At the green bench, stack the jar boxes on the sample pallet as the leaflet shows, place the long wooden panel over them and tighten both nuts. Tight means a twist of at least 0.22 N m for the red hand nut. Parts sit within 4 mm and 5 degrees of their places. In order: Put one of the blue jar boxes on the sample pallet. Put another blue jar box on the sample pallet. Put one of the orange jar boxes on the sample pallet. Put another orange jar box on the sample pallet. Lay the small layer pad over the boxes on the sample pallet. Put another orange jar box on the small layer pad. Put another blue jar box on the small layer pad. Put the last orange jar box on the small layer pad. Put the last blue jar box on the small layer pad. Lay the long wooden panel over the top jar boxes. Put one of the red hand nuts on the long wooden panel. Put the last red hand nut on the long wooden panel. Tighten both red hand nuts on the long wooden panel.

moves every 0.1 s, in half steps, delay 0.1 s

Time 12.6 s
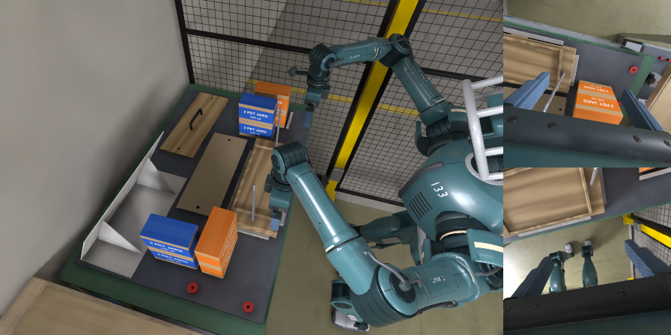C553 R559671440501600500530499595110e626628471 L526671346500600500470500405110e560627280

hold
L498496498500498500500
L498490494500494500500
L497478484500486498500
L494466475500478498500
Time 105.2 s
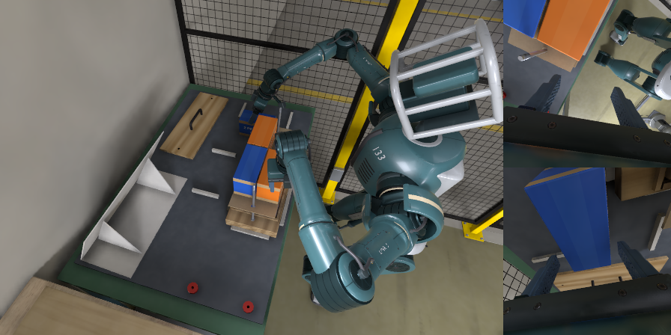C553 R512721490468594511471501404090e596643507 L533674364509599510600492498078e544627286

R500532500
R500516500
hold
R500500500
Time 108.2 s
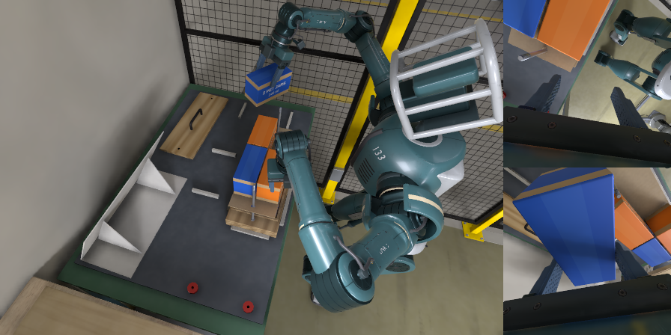C553 R521652460469594485564509424074e602622501 L533674364509599510600492498078e544627286

R540490405500464502500
R542500405500464500500
R544508407502464500500
R543518411502464502500
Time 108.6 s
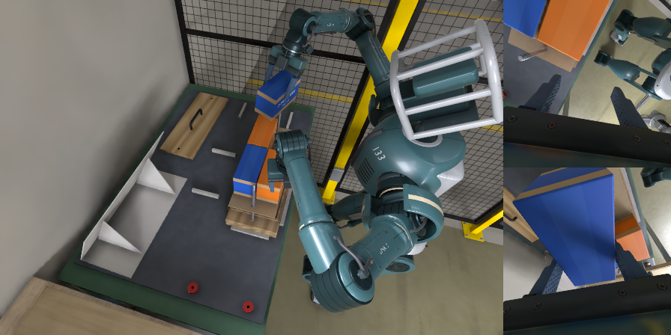C553 R528651442472594479580510441074e600620499 L533674364509599510600492498078e544627286

R543526417500466502500e487496489
R537540441500470502500e490504497
R527548466500476502500e492514505
R513544487500484500500e495518510
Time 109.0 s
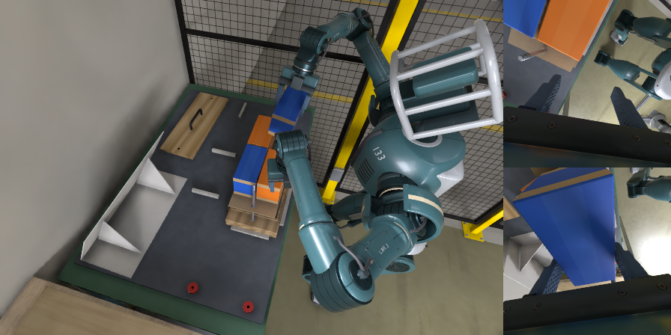C553 R538658424477594473593513466074e597620497 L533674364509599510600492497078e544627286

R504532498500492500500
R500518500
hold
R500500500
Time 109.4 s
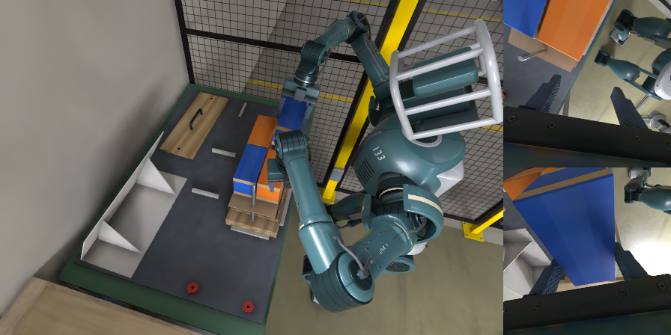C553 R539664423479593471595513471074e596622498 L533674364509599510600492498078e544627286

hold
R500502500
R502512502
R502526504
R500546502
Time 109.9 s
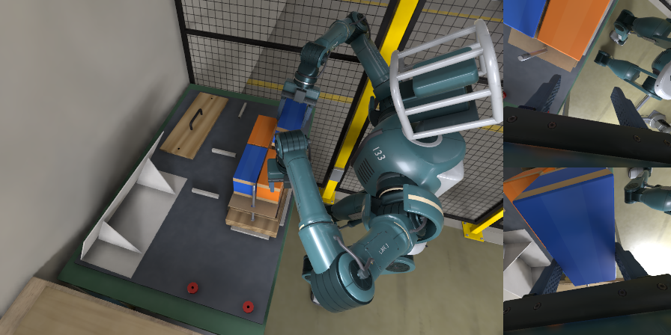C553 R539666423479593472595513471074e596623498 L533674364509599510600492498078e544627286

R498564500
R498570500
R498566502e494518506
R498552502
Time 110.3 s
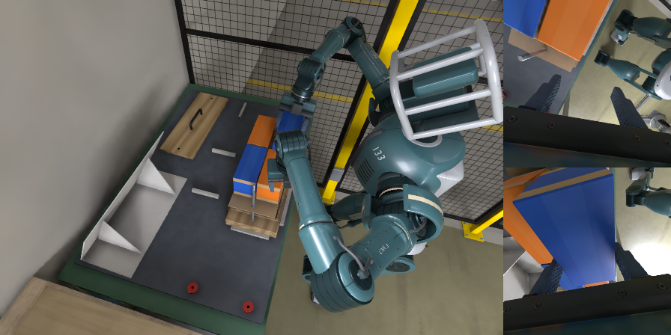C553 R539679423479593471595513471074e595628500 L533674364509599510600492498078e544627286

R498538502
R498528502
R498522500
R500516500
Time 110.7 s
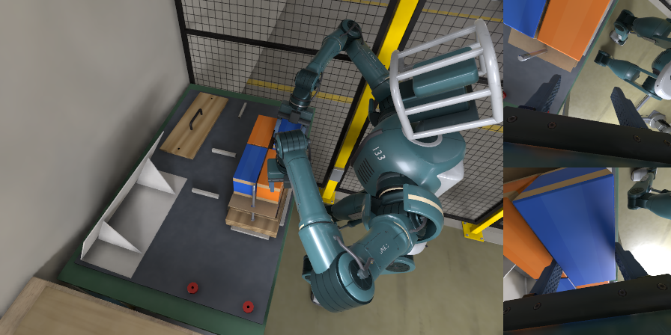C553 R539688424479593471595513471074e594631501 L533674364509599510600492498078e544627286

R500512500500500500504
R500506500
hold
hold
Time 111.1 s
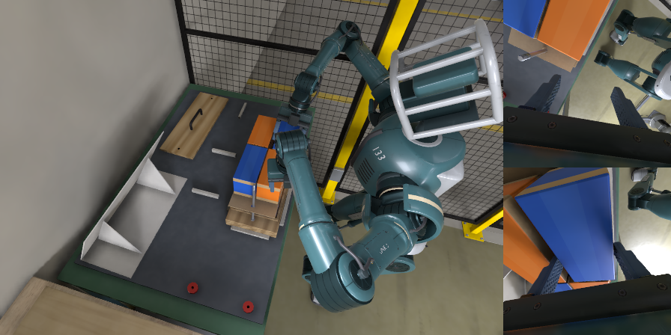C553 R539690424479593471595513471078e593632501 L533674364509599510600492498078e544627286

R500498500
R502488500
R504478500
R504478500502500504500
R506486504503500508500
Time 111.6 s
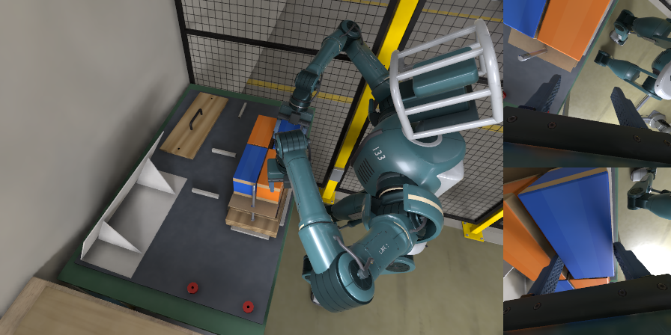C553 R539687424479593471595513471078e594631501 L533674364509599510600492498078e544627286

R507494507505500514500
R507500509507500519500
R501502508505500514500
R493502507501500508500
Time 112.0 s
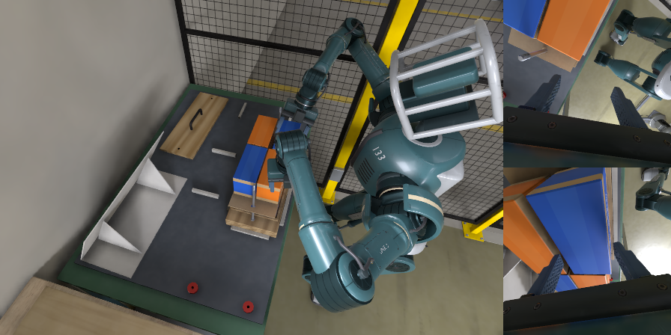C553 R540686425469592475593523472078e597630503 L533674364509599510600492498078e544627286

R489502507
R490502505
R490500503
R490500501
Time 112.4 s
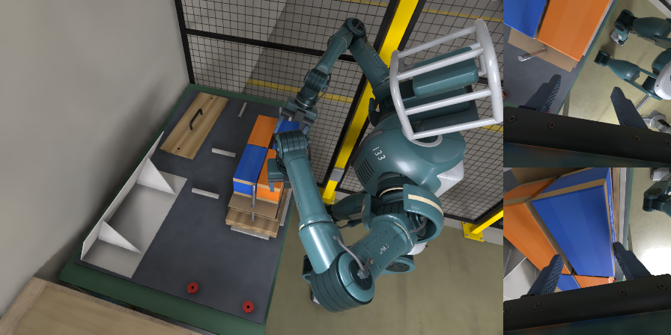C553 R539686426466591475592527472078e598630503 L533674364509599510600492498078e544627286

hold
hold
hold
R506488498 L500500500500504500500
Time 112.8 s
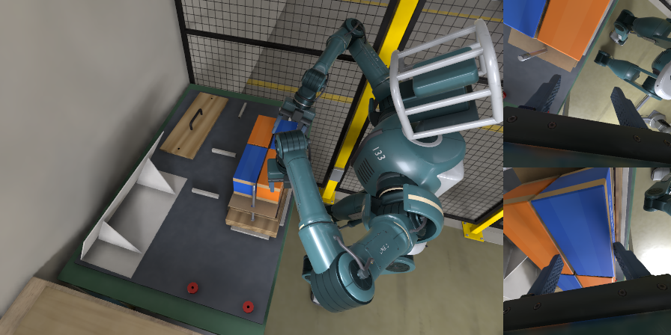C553 R537686427466591475592527472078e597631503 L533674364509599510600492498078e544627286

R508472499 L500498502498510500500
R506460502e514480497 L500494504496518500500
R497454510500500500462 L500492506496526502500
R471460532 L500492506496530502500
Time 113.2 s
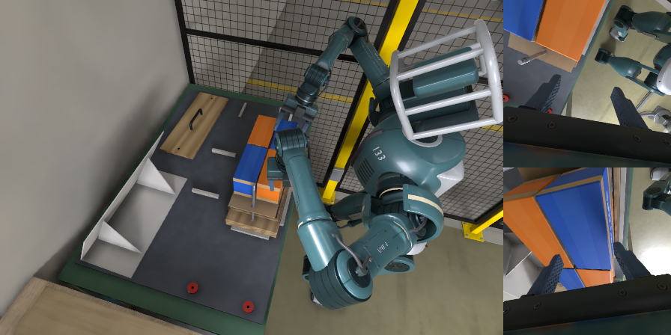C553 R538681427466591475592527472078e599628503 L533674364509599508599491490078e543626287

R444470552 L497492508496534502500
R432486569500500500500 L497492510494536504500
R429496581 L497490510494536504500
R435504589504504502500e501516508 L497490508496536504500
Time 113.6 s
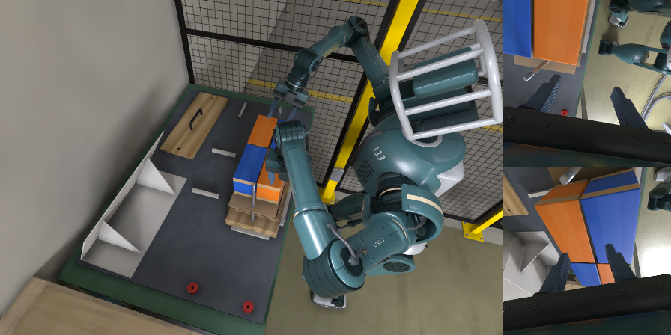C553 R529674437466591475592527472050e600630504 L533672366509600502594492466078e541625292

R440510594506510504500e505512508 L495490508496536504500
R450516598509516507500e511512511 L496492506496534504500
R457522605511520507500 L497492510496534504500
R467526608513522509500 L497490510496536506500e497490516
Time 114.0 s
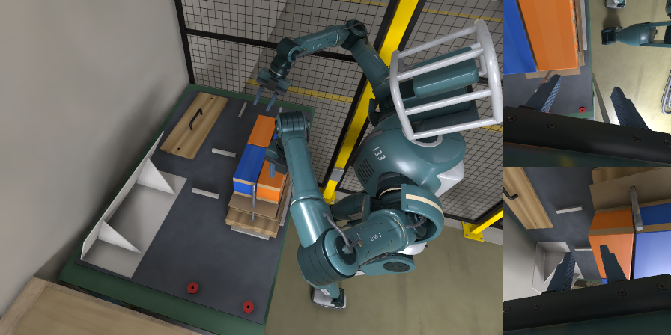C553 R516676457463591481590530467040e601633506 L532670368506600496582493442078e539624296

R475530608513522509500 L497490510498536506500e499490516
R481532609513522507500 L497490508498536504500e497494512
R485536607516520505500 L495492508498536504500
R490540606515520507500 L495492510498534506500
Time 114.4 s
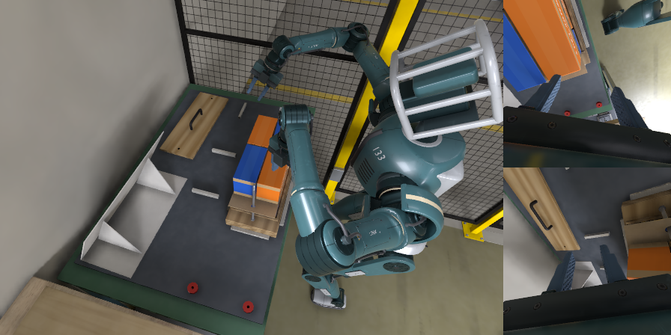C553 R510683481456590496582538457040e605637509 L531667370501600493563494423078e538622300

R494542606513522507500 L497490510498534506500
R496542606514522505500 L497490510498536506500
R498544606516520503500e509514507 L495490510500536506500
R500546604516520505500e506510504 L495492510500536506500
